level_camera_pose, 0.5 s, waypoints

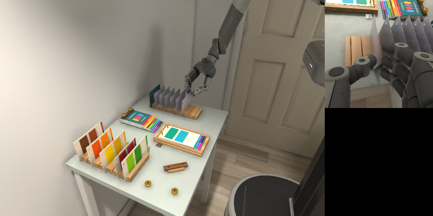R 150 500 968, -53 69 -50, -78 -17 60, 8, tips 0 -16 176, 30 14 178, 0 15 178, -30 14 178. Base. Camera 599, 0 53 85, 100 1 0
R538625492447569450422483560008t500500500i500500500m500500500r500500500 B500500500

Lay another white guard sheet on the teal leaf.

R538625492447569450422483560000t500505500i500495500m500495500r500495500
